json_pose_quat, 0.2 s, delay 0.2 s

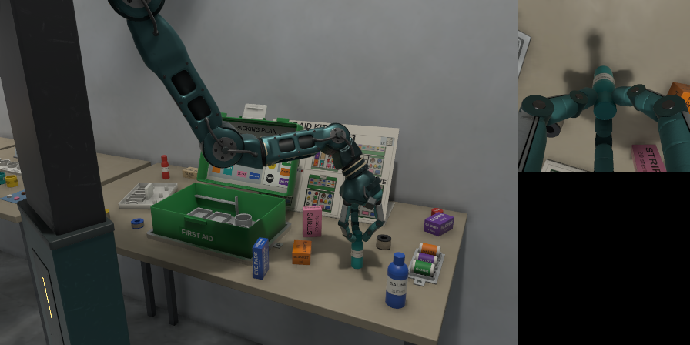R 477 -240 891, 0 0 -100, -38 93 0, 20, tips 0 -17 153, 16 9 152, -17 10 153. Base. Camera -314 -838 1391, 59 73 -33, 77 -64 -3
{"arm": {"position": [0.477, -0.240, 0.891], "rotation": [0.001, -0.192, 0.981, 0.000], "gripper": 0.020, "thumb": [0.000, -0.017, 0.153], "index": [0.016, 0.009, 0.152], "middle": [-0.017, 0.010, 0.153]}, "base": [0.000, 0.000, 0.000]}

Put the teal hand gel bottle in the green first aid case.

{"arm": {"gripper": 0.002, "thumb": [0.000, -0.007, 0.148], "index": [0.006, 0.003, 0.147], "middle": [-0.005, 0.002, 0.146]}}
